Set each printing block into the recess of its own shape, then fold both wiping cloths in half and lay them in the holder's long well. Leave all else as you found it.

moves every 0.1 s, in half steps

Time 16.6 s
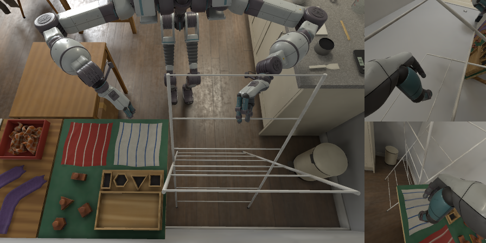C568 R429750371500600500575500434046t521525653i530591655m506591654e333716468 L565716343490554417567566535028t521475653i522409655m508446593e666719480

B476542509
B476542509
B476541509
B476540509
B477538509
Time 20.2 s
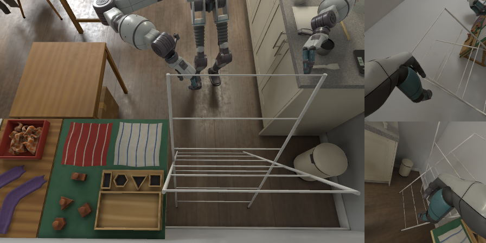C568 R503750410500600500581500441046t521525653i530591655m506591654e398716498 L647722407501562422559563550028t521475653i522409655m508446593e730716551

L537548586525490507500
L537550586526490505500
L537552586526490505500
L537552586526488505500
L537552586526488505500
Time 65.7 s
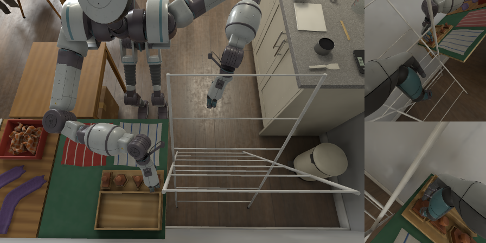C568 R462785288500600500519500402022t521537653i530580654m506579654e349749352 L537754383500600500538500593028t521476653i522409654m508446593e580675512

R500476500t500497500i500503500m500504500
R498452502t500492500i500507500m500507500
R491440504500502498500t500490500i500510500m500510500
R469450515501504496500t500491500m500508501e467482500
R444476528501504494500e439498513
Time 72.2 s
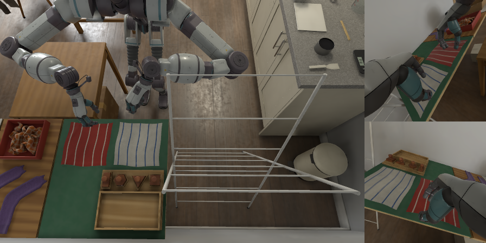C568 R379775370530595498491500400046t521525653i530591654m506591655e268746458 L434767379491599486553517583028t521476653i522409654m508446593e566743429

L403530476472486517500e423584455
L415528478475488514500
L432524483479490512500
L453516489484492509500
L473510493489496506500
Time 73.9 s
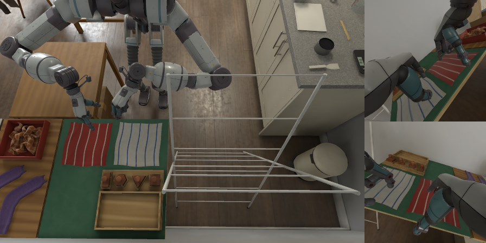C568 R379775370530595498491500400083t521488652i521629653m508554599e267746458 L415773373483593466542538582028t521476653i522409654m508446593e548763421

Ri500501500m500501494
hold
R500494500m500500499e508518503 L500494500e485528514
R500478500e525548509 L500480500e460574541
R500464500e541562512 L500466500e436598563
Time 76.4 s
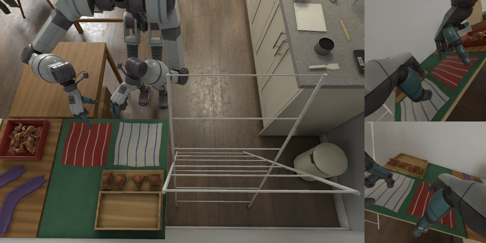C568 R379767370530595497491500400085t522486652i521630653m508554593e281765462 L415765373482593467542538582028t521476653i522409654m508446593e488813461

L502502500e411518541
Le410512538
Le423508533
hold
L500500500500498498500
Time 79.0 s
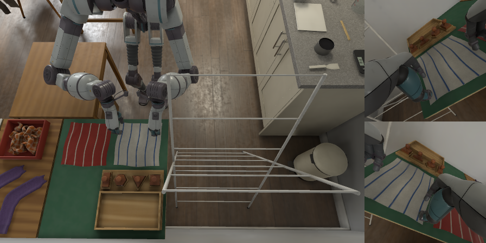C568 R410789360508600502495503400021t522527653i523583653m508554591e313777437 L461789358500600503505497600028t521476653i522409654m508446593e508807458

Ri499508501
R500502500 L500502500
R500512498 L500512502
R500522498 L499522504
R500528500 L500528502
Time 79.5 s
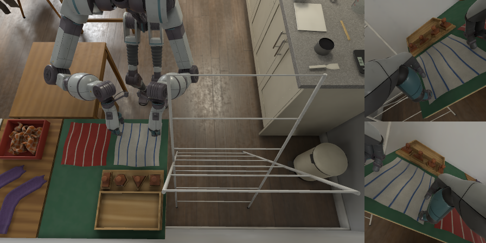C568 R411791360508600502495502400027t521525653i522591654m508554593e312777438 L461792359500600503505497600028t521476653i522409654m508446593e508808459

R500528500 L500528502
R500526500 L500526502
R500520500 L500520500
R498512500
hold
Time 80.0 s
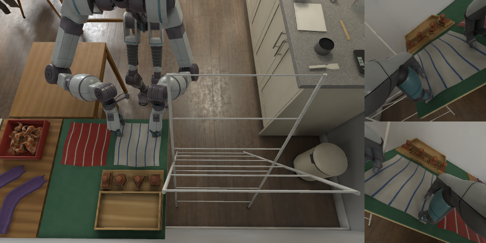C568 R411796360508600501495501400026t521525653i522590654m508554593e312779440 L461797359500600503505497600028t521476653i522409654m508446593e508809463

hold
Ri499502501 L498502498
hold
L498502498
Ri499503501 L498502498
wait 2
Ri499504500
hold
L500504498
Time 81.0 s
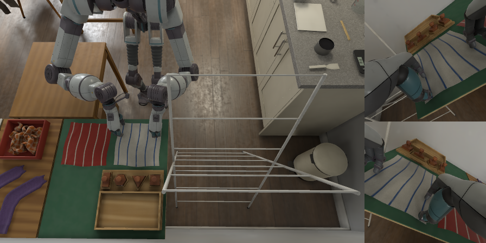C568 R411796360508600500495501400026t521525653i522590654m508554593e312779440 L460797359500600503505497600028t521476653i522409654m508446593e508809463

L500506498
L500508498
Ri499505501
Lt500495499i500505500m500500498
Lt501490498i501510499m500501496
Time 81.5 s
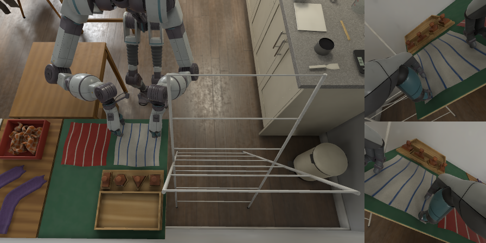C568 R411796360508600500495501400027t521525653i522591655m508554593e312779440 L460798359500600502505498600025t522473653i522410654m508446592e508809464

Lt501488498i502512498
R498510498 L500506498t500494500i501509499m500500496
R499506496e499494492 L499504496t499509502i499493501m500500503
R499504492i499505500 L499504494i498489502m500500503
L499504494i498487502
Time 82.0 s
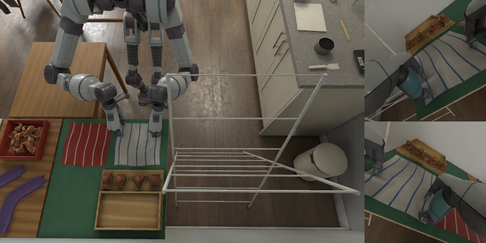C568 R411796359508600501495502400027t521525653i522590655m508554593e312779439 L460798358500600502505498600023t521473653i523413654m509447591e508809463

Ri499506500 Lt500505500i498489501m500499502
Li498490501
R500502498500500500500 L500502498500500500500t500501500i498491500
Lt500499500
Ri499504501 Li499495500
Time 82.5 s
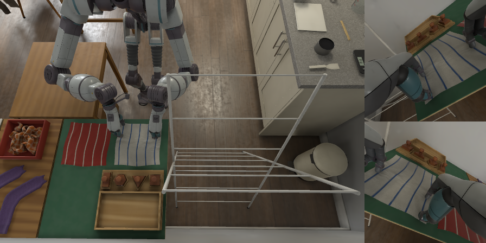C568 R411796359508600501495501400028t521525653i522593655m508554593e312779439 L460797358500600502505498600030t521475653i521404655m509446593e508809463

Li499498500
Ri499503501 Li500499500
Li500501500
Rt500502500i500497500 Li500502500
Rt500505500i501493499 Li500503500
Ri501492499 Li500504500
R500502500t500504500
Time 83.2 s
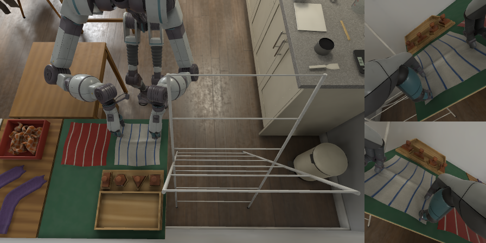C568 R411796359508600501495501400021t522529653i522589655m508554593e312778439 L460797358500600502505498600029t521475653i521405655m509446593e508809463

Rt500503500 Li500505500
Rt500503500i501495500
Rt500503500i501496500 Li501505499
Rt500504500i501495500
Ri500495500 Li500504499
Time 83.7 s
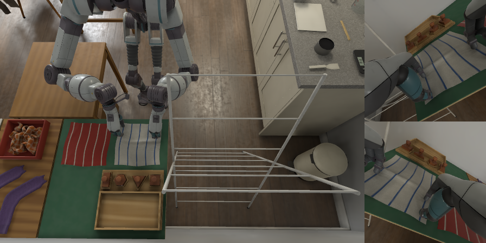C568 R411796359508600501495501400014t522534653i523584655m508554593e312778439 L460798358500600502505498600027t521475653i522409654m509446593e508809463

Rt499504500i500495500
Rt499503500i500494500 L500500500
Rt500504500i501493500
Rt500504500i501492499 Li500501500
Rt500504500i501491499 Li500499501
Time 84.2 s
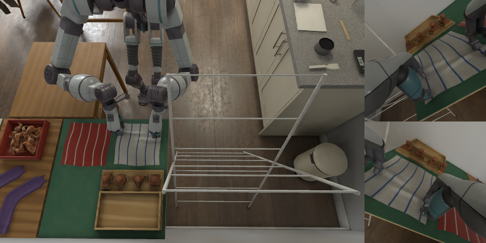C568 R411795359508600501495501400005t521540653i523578655m508554593e312778439 L460798358500600502505498600026t521475653i522411654m509446593e508809463

Rt500504500i501492499 Li500498501
Rt500504500i501494500
Rt500504500i501494500 Li499498500
Rt500504500i501495500 Li499498500
Rt500504500i501494500
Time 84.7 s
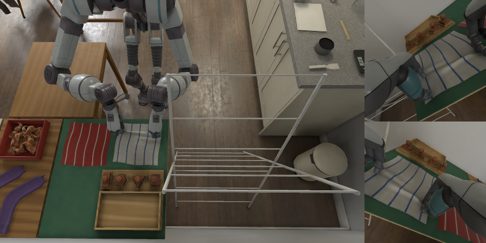C568 R411796359508600501495502400000t522546653i525568655m508554593e312778439 L460797358500600502505498600027t521475653i522410655m509446593e508809463

Rt500504500i501495499
Rt500504500i501494499 Li499498500
Rt500505500i500495499
Rt500506500
Rt500507499
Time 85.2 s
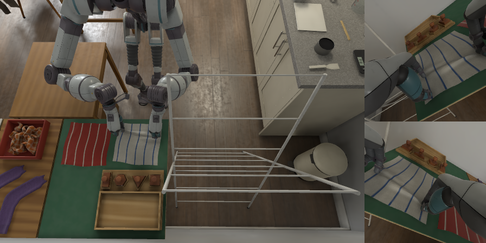C568 R411796359508600501495502400000t521548655i525563655m508554593e312778439 L460797358500600502505498600027t521475653i522409655m509446593e508809463

Rt500509497i501494498
Rt501516495i502486495m500500497
Rt503523492i504480492m500499496
Rt503524491i504480491m500500496
Rm500500496
Rm500500496
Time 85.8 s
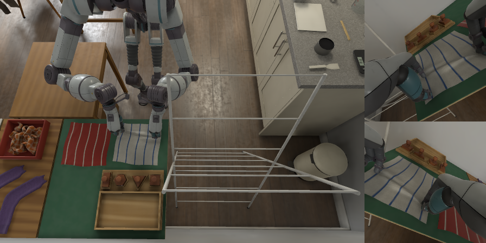C568 R411796359508600501495502400000t520550654i525563655m508554587e312778439 L460797358500600502505498600027t521475653i522409655m509446593e508809463

Rm500500496
Rm500500496 Li500499499
Rm500500496
Rm500500496
Rm500501497 Li500501501
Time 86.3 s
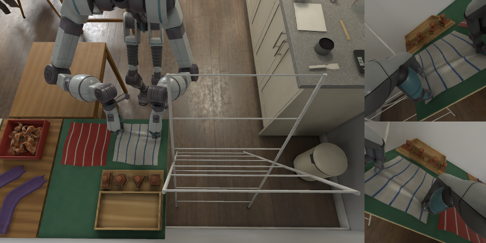C568 R411796359508600501495502400000t520550654i525563655m508554580e312778439 L460798358500600502505498600028t521475653i522408654m509446593e508809463

hold
Rm500502499
hold
hold
hold
hold
hold
Li500501499
hold
hold
hold
hold
Li500499501
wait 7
Li499499500
hold
hold
R500500500 L500500500
hold
Li500499499
hold
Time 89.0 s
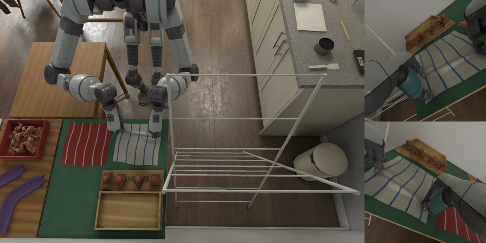C568 R411796359508600501495502400000t520550654i525563655m508556579e312778439 L460797358500600502505498600027t521475653i522409655m509446593e508809463

hold
Li500500501
hold
hold
Li500501500
L500500500
L502500502
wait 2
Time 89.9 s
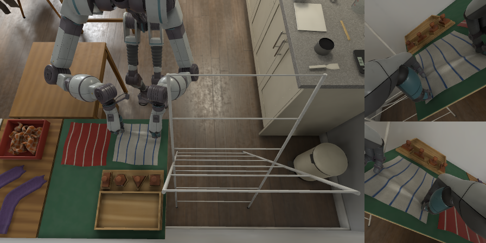C568 R411796359508600501495502400000t520550654i525563655m508556579e312778439 L460797358500600502505498600027t521475653i522408655m509446593e508809463

hold
hold
hold
R500498500 L500498500
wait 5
R498494500t504521493i504480492 L498494500
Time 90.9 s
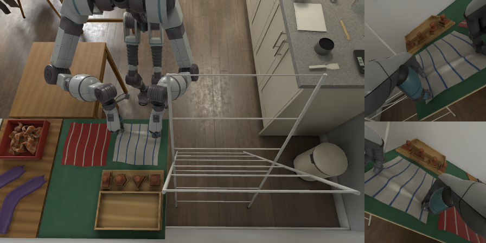C568 R411795359508600501495502400000t520550654i525563655m508556579e312778439 L460797358500600502505498600027t521475653i522408655m509446593e508809463

R496484501t503519493i503481493 L498484502
R493468503t503518494i503482493 L493468503
R491456504t503517494i503484494 L491456506
R491452504t503518494 L491454506
R491460504t503518494i502486495 L493462505
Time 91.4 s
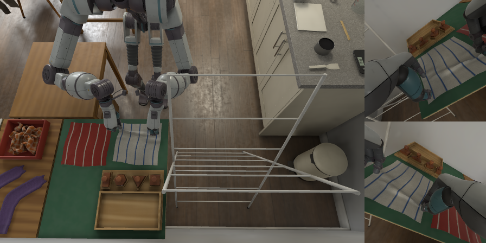C568 R409786360508600501495501400000t520548654i526561654m508556579e311776437 L459788359500600502505498600027t521475653i522408655m509446593e506808458

R496476501t502503499i499503501m500499500 L496478501
Rm500498505 L498492500
R500500500m500498509
Rt501504499m500499510
Rt501504499m500500507
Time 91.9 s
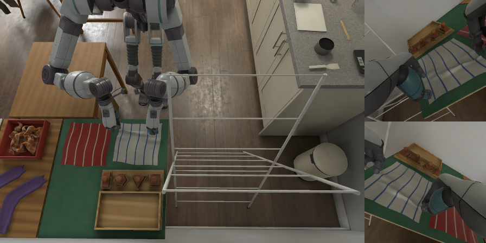C568 R408784360508600501495502400000t520549654i525565655m508554589e311775436 L458786359500600502505498600027t521475653i522408655m509446593e506807455

Rm500500504
hold
Rm500500502
hold
hold
hold
hold
hold
hold
hold
hold
hold
hold
hold
hold
hold
hold
hold
hold
hold
hold
hold
hold
Rt501503499
hold
hold
hold
hold
Rm500500499
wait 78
R500502488t501502499i500501500 Lt500503500i499497500
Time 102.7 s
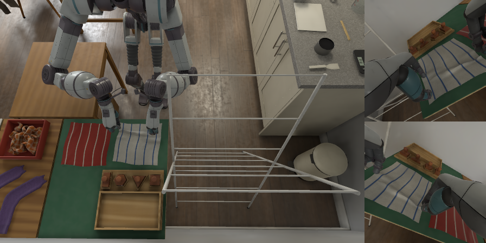C568 R408784360508600501495502400000t520549654i525565655m508554592e311775436 L458786359500600502505498600027t521475653i522408655m509446593e506807455

R501506470t501494500i499508501m500500501e504492487 Lt500504500
R504510444500498500500t501486500i498516501e512488478 Li500497500
R506514424t501485500i497518501e522486471
R508516410502496500500t501490500i498516500e528486469
R507518406i499506498e530486467
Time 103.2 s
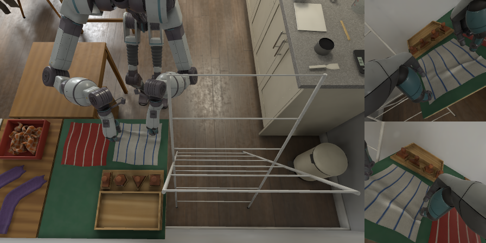C568 R409787346507600503497503400014t521534654i523582656m508554593e315772430 L458786359500600502505498600033t521479653i522405655m509446593e506807455

R507514406e533486465
R506514414498498500500i500499499e530488469
R504510432e525490476
R502508456498498500500
R502502478
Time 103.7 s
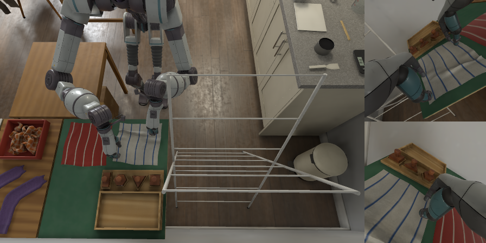C568 R411790326507600504499504400015t521533654i523583655m508554593e323769423 L458786359500600502505498600033t521479653i522405655m509446593e506807455

hold
hold
hold
R500510500
R500520500
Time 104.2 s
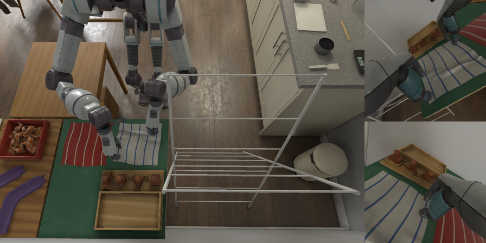C568 R411791326507600503499503400015t521533654i523583655m508554593e323769423 L458786359500600502505498600033t521479653i522405655m509446593e506807455

R500526502
R500524500
R500522500
R500520500
hold
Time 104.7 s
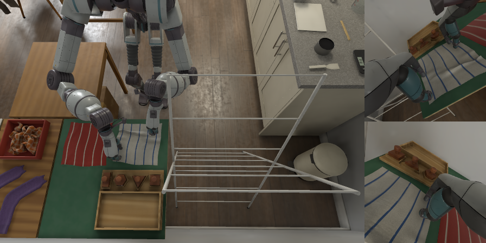C568 R411795325507600502499502400015t521533654i523583655m508554593e323771425 L458786359500600502505498600033t521479653i522405655m509446593e506807455

Ri500501500
hold
hold
R500510498
R499506494i500502501
R500506488
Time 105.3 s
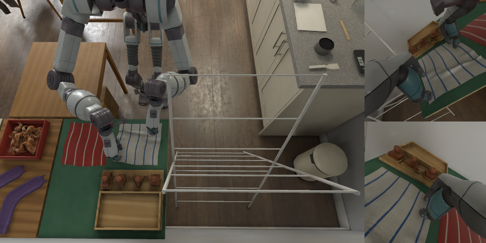C568 R411795325507600502499502400014t521533654i523581654m508554593e323771424 L458786360500600502505498600033t521479653i522405655m509446593e506807455

R499506482
R500506478i499506501
R500506476i499508501
R500504480i498509502
R499502486i498510502
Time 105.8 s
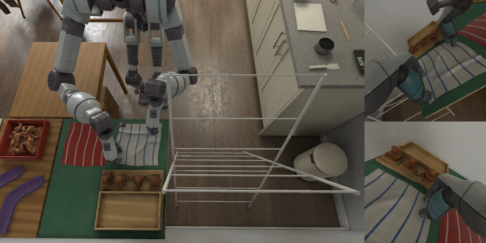C568 R411795321507600503499503400014t521532654i523579654m508554593e325770422 L458786359500600502505498600033t521479653i522405655m509446593e506807455

R499494492i498510502
R498482498i498509501e498486491
R499464504e494482491
R500452510i500498500e494482491
R502466511i501495499e497490493
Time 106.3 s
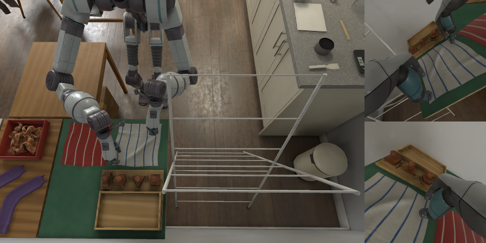C568 R411789321507600503499503400018t521533654i522589656m508554593e325767421 L458786359500600502505498600033t521479653i522405655m509446593e506807455

Ri501495499
hold
hold
R499500514t500498500i500501500 L500502500t500497500i500503500
R498502534t500495500i499504500 L502504500t500496500i500504500
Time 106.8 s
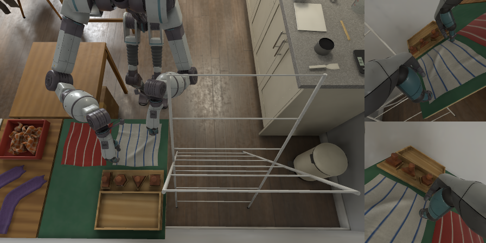C568 R411788322507600503499503400016t521532654i523584655m508554593e324767420 L458786359500600502505498600032t521478653i522406655m509446593e506807456

R497504562500502500500t500492500i499507500 L502508500t501489499i501510499m500500497
R497504585500504500500 L502510498t500498500i500503500m499500500
R498506601e464524542 L504512499t500502500i500499500m500500501
R497506605502504500500e464522542 L504512499
R495506603e468520541 L504514499502502500500t500502500
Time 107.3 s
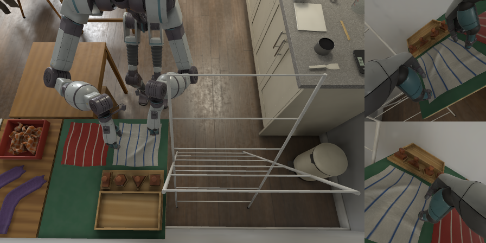C568 R410789343508600502496502400027t521525654i522591655m508554593e316773430 L459789359500600502505498600027t521475653i522409655m508446593e507808457

R498506597502504500500e472520540 L504512499
R498504577 L504510499
R498504553
R499502526 L500504500
hold
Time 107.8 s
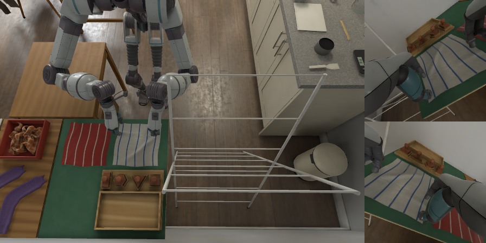C568 R409790360508600502494502400027t521525654i522591655m508554593e312776437 L460791359500600503506497600027t521475653i522409655m509446593e507808459

hold
hold
R500510498 L498508498
R500520498 L498520498
R500528498 L498526500
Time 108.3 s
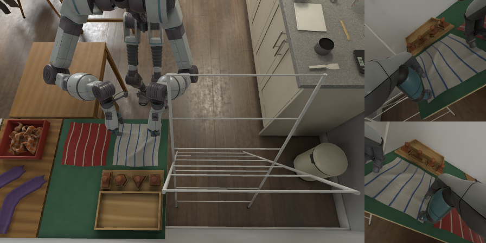C568 R410792360508600502495503400027t521525654i522591655m508554593e312777438 L460793359500600503506497600027t521475653i522409655m509446593e507808460

R500526498 L500526500
R500524500 L500522500
R500518500 L500518500
R500510500 L500510500
hold
